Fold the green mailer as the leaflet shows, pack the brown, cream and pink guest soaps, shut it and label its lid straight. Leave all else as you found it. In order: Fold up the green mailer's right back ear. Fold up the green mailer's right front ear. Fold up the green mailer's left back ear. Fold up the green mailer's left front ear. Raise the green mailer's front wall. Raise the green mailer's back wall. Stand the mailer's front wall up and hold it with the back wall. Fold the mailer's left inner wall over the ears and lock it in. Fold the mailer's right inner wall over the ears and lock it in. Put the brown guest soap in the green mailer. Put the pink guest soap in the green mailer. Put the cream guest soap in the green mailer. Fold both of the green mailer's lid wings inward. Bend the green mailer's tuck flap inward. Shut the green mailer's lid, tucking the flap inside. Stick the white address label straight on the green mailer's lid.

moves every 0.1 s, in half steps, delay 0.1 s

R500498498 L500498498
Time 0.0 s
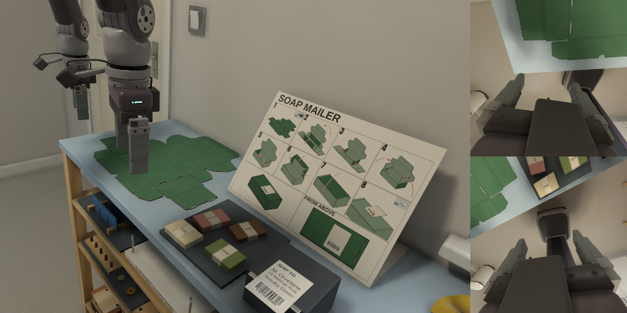C525 R461564383500600499548499413094e445449349 L397582482500600501549500413094e390464448

B501504502
B504513509
B507525518
B510537526
B512547532
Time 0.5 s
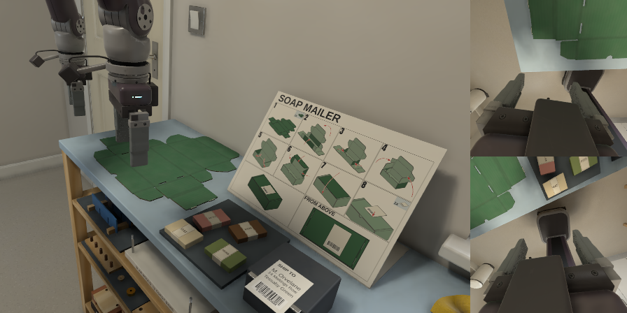C525 R458564392500600500552500414094e443449356 L391581489500600501552501415094e386464454

B513554537
L496500500 B514557540
B515557540
R498498494 B514554538
B512549534
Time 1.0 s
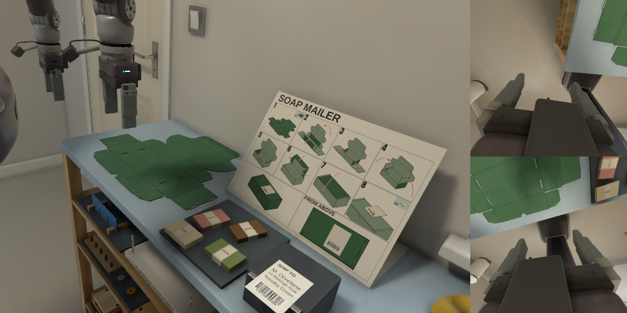C525 R440564432500600499563499423094e432449392 L359582518500600500564500423094e361464481

B510541529
B508530522
B505518513
hold
hold
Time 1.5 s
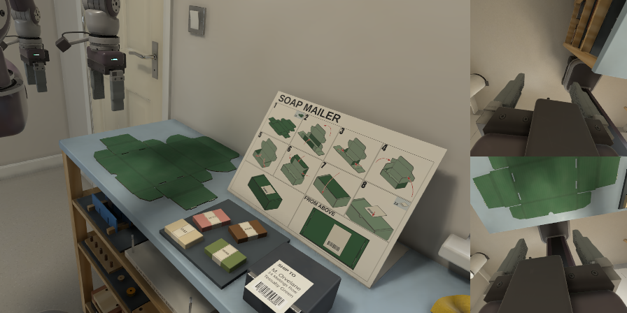C525 R427564454500600499570499428094e421448415 L339582532500600500570500429094e342464497

hold
hold
hold
hold
hold
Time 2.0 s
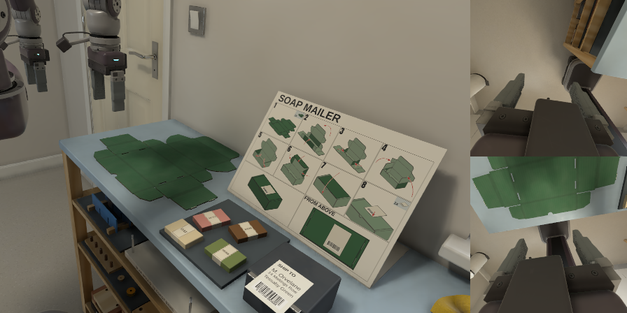C525 R427564453500600499570499428094e421449416 L340582532500600500570500428094e342464497

hold
R534512491500500500460 L547500471
R564526490500500500460 L593506447
R578534490502500500460 L610506439
R580534490502500500460 L610506439
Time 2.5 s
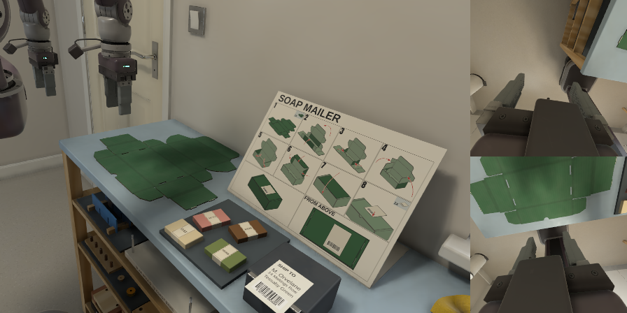C525 R436568452500600499570499428050e425451417 L353583525500600501570501429094e349463496

R576532488500500498460 L608508437
R574532488500500498483 L608508437
R574530488 L606508437
R578532488 L610506439
R578532488502500498500 L610506439500502500500
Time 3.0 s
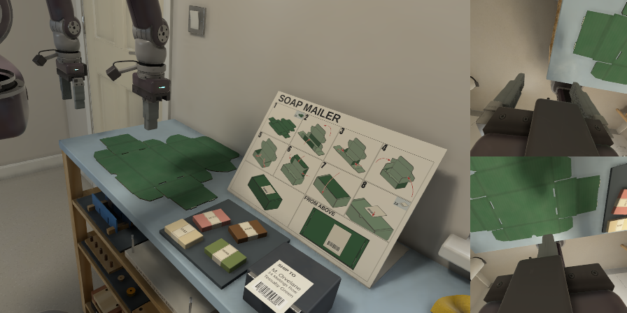C525 R456577449499600499569500428000e439459419 L382586509499600501570501429094e370462489

R578532488 L610508437
R578532490 L610508437
R576532490 L608508439
R574534492 L610508439
R572536496 L608508439
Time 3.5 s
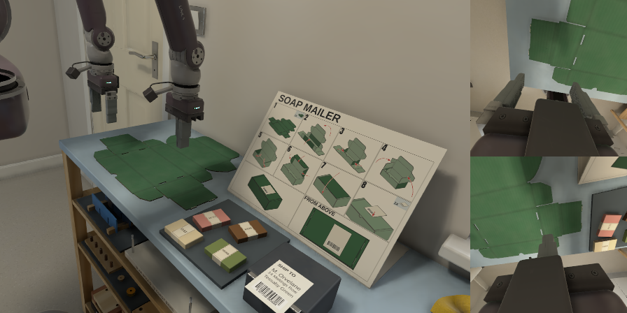C525 R477587447499600500569500428000e453469418 L412588493499600501569502428094e392466477

R568542504 L608514437
R562546512 L602526437498502498500
R553552522 L586550441
R541552529 L567568448
R521532521502502498500 L535548469
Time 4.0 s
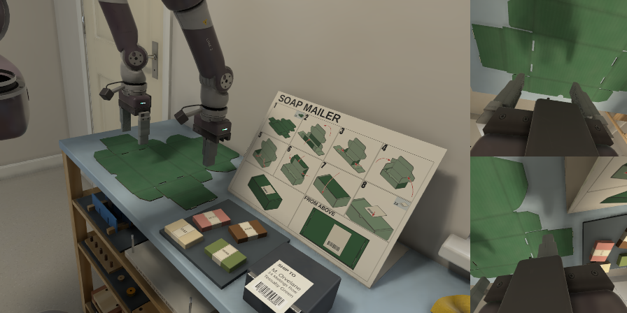C525 R494600450499600499569500428000e464485419 L439597477498600500569501427094e409476464

R506512510 L510518488
L500500496
hold
hold
hold
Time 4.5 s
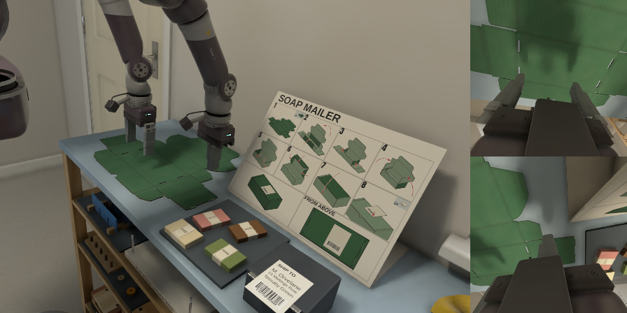C525 R496603452500600500569500427000e465491421 L442601474500600500569500427094e413482462

hold
hold
R496496498 L496498498
R496494498 L494496498
R496496500
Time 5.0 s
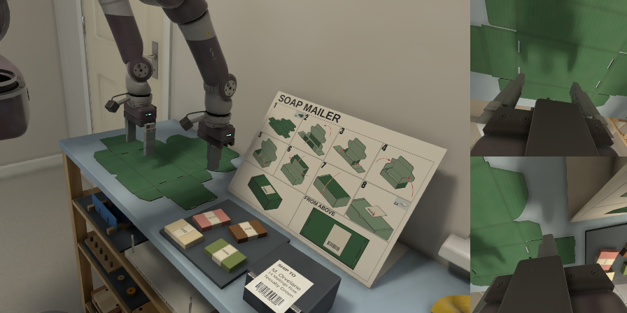C525 R496603452500600500569500427000e465491421 L442601474500600500569500427094e412482462

L498498500
hold
hold
R498534500500498500500 L500534498
R496564502 L502566498
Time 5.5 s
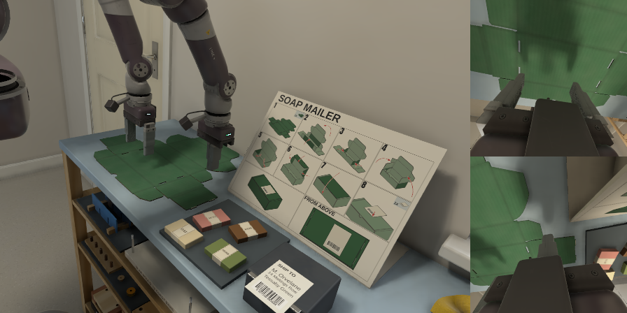C525 R496603453500600500569500427000e465491421 L442602474500600500569500427094e412482462

R496558504 L502560498
R496534504500500498500 L500534500
R494516502 L498518498
R492508502 L496514498
R492504504
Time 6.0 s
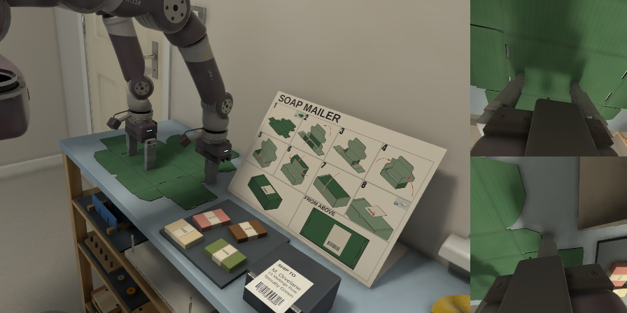C525 R495615454500600500569500428000e465502422 L442613474500600500569500427093e415493463

R494502506
R494498506
R494490506
R494480506
R492474506
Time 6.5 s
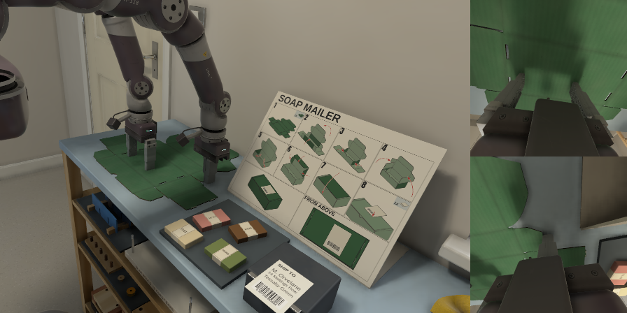C525 R494614454501600500569499428000e464502423 L442613474501600500569500427093e415493463

R490472508
R490474508
R498488500
R506508492
R508526490
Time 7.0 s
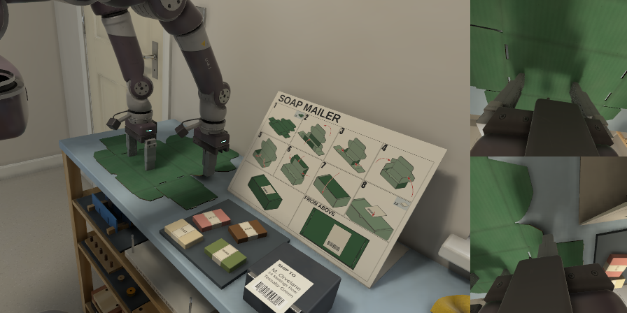C525 R493609455501600500569499428000e463497423 L442613474500600500569500427094e415493463

R506532494
R500524500
R494508506
R492490506
R494480504
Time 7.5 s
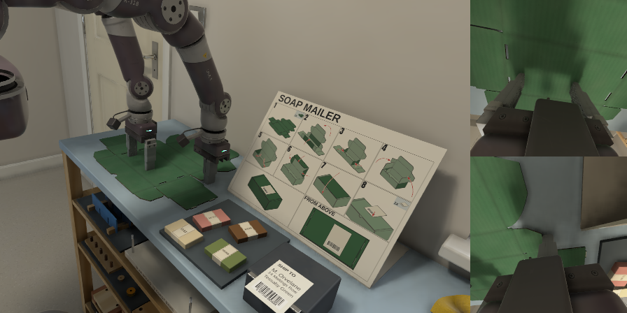C525 R494615454500600500569500428000e465503423 L442613474500600500569500427094e415493463

R492472506
R490470508
R488470512
R486474514
R484476516
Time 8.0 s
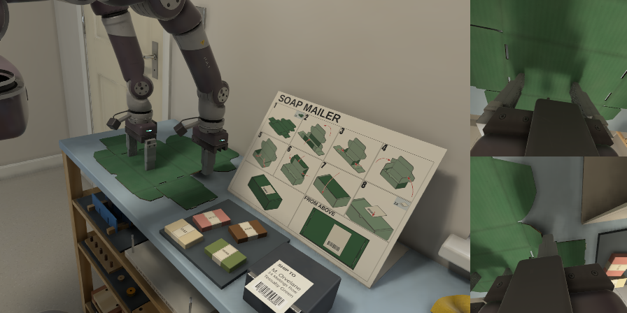C525 R492608456500600500569500428000e463497424 L442613474500600500569500427094e415493463

R483482519
R479488523
R475496527
R469508531
R465518535
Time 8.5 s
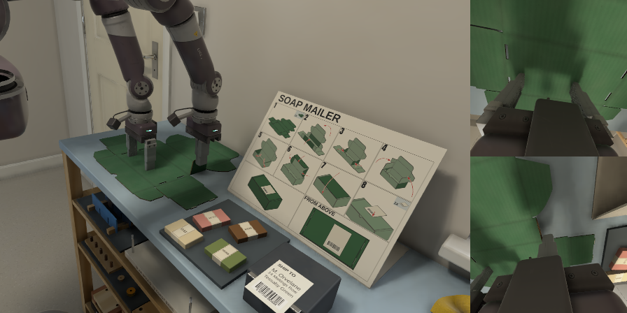C525 R486605462501600500569500428000e459494426 L442613474500600500569500427094e415493463

R467528533
R473532527
R481532519
R488520510
R496476504
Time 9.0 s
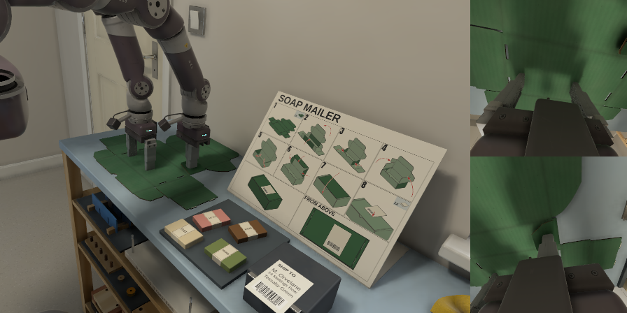C525 R480612469500600499569499428000e454502431 L442613474500600500569500427094e415493463

R500434494
R495426462
R488442426
R479466399
R473488383
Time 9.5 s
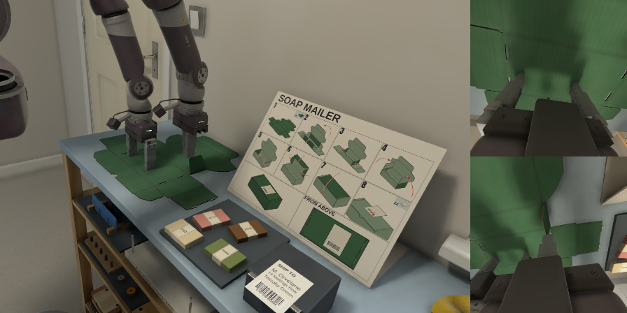C525 R477599459501600501569500428000e454486427 L442613474500600500569500427094e415493463

R470500379
R466506379
R459526393
R455544413
R471534449
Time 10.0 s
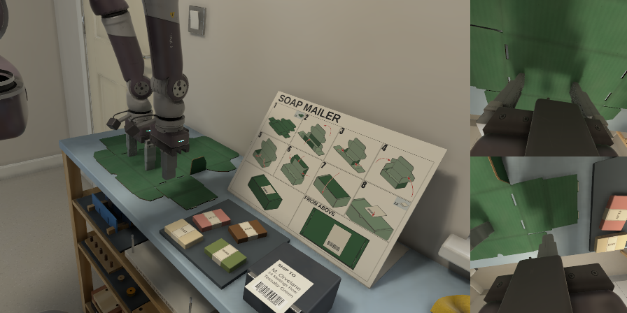C525 R468602429500600501569500428000e456476417 L442613474500600500569500427094e415493463

R487512480
hold
hold
hold
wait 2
R500500500
